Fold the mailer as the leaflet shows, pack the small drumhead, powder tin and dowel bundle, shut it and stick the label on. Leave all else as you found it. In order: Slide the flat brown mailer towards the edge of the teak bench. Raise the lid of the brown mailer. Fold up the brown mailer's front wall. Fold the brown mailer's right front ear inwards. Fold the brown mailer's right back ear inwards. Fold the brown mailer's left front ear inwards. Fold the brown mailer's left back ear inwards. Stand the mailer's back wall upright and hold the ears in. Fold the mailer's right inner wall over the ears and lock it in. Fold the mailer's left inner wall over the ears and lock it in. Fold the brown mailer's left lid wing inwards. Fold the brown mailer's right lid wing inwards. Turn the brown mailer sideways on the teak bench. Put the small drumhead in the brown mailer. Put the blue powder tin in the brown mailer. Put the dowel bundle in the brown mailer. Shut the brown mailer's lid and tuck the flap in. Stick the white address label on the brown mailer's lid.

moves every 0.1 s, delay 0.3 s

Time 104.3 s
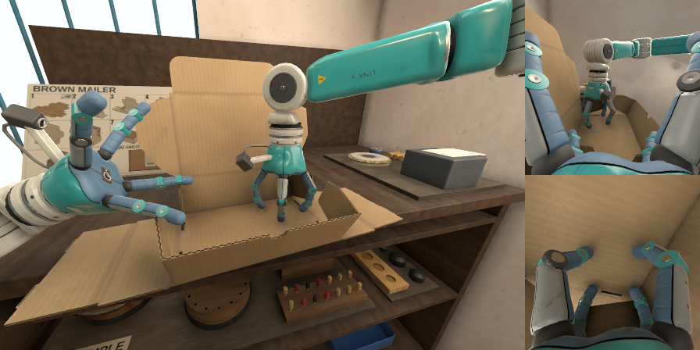C520 R512546334500600500515500599068t500460623i541500623m500542623r461500623e576479306 L469514311590468529498430429126t500594608i594500610m500411614r409500613e396544229 E495521

Lm500490484r489500483
Ri500500501 Lm500489482r495500488
Lm500488482r499500493
Ri499500501 Lm500488481r506500504
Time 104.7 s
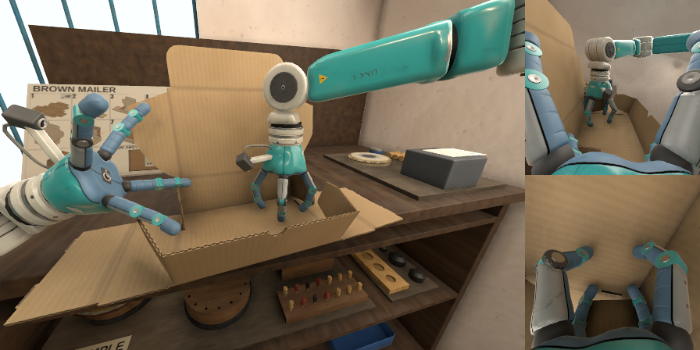C520 R512546334500600501515499599065t500460623i541500623m500539624r461500623e576478306 L468514311590469530499430428126t500594608i594500610m500408612r399500604e396544229 E495521

Rr496500502 Lm500488481r508500507
Lm500487481r507500505
Rm500502499 Lm500487481r503500501
Ri498500500m500503499 Lm500487481
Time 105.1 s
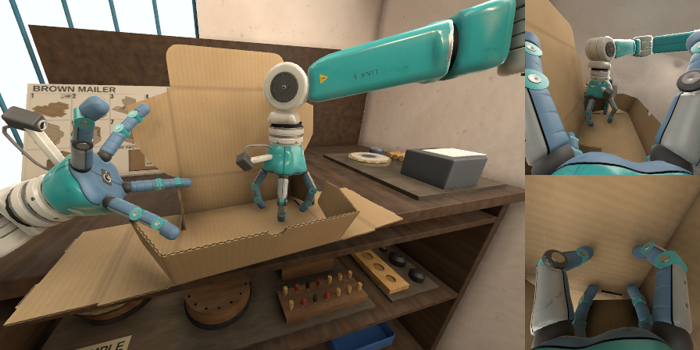C520 R512546334499600501515499599064t500460623i541500624m500538623r461500623e577478306 L468515311590469530500431428126t500594608i594500610m500409613r401500606e396544229 E495521

Lm500487481r498500497
Rr495500502 Lm500487481
Rm500505500 Lm500487481r497500496
Ri497500500 Lm500487481r497500496
